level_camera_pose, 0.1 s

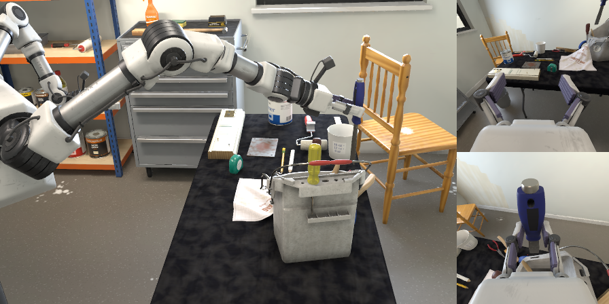R 306 488 1141, 92 37 11, 12 0 -99, 33. L -417 612 1615, 99 7 10, 9 16 -98, 96. Camera 890, -2 47 88, 100 4 0
R577622535592537511512500401033 L396653654599507510509516402096

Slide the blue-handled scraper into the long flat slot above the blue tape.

R576623535592537511512500401001
